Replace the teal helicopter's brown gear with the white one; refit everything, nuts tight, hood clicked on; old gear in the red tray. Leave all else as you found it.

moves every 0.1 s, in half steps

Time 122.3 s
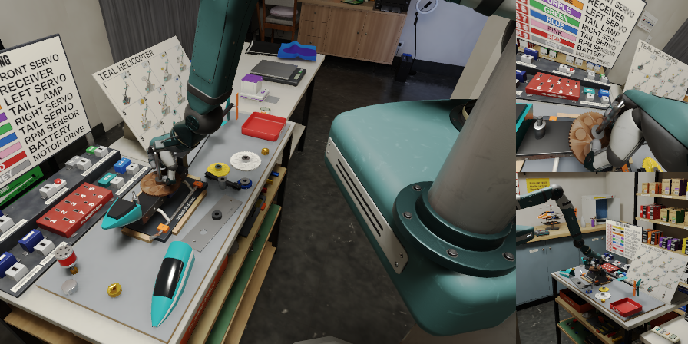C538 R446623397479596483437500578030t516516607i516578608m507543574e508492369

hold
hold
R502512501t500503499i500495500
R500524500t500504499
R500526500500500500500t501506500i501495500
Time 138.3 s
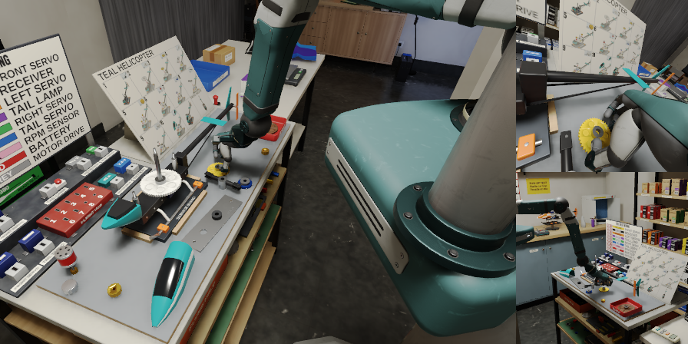C538 R478642435474596490466500594027t516518607i516577608m506543574e523509392

R502524501
R503526499i501495500
R500518500i501495500
R500510500t500501500i500495500
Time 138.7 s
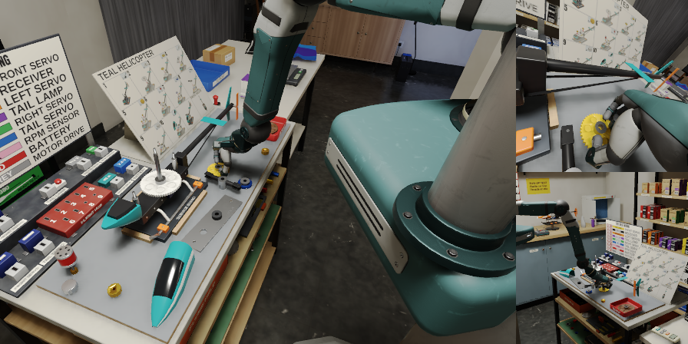C538 R478646435474596490466500594019t517522607i517570608m506543574e523513392

Rt500501500i500495500
Rt501503500i501495500
Rt501504500i501495500
Rt501504500i501495500
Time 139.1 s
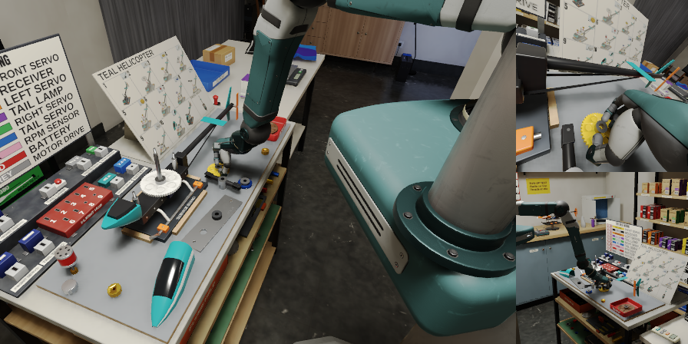C538 R478647435474596490466500594013t517525607i518564608m506543574e523514392

Rt500504500i500495500
Rt500504500i500495500
Rt500501500i500499500
Rt500501498i500498498
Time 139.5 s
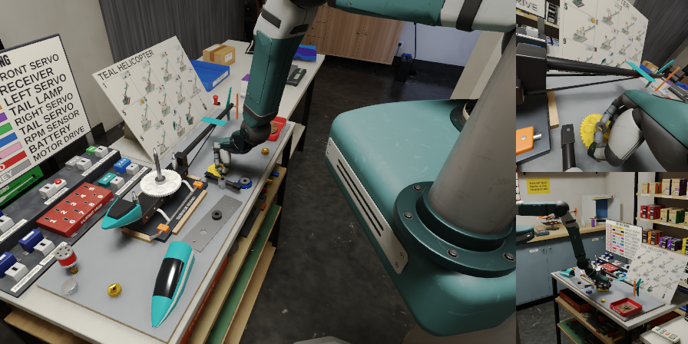C538 R478647435474596491466500594009t517528607i518561608m506543574e523514392

Rt500504498i501495497m500500497
Rt500506497i501493496
R500498500m500500497
R500492500t501506497i502491496m500500497
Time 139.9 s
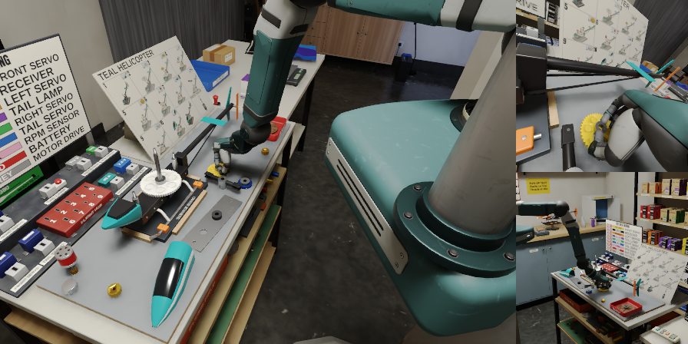C538 R478646435474596490466500594007t518530607i518561608m506543570e523513392

R500462500t500506497m500500497
R499428497m500500497
R491398489500496500500
R480384477500492500500m500500497
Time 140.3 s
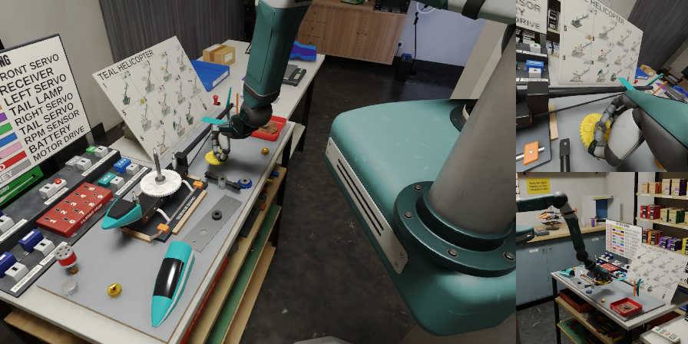C538 R477631433474596491465500594007t518530607i519561608m506543567e524501391

R462382457500488500500
R448392441500484500500m500500497
R436406427498482499500
R427418419498478499500
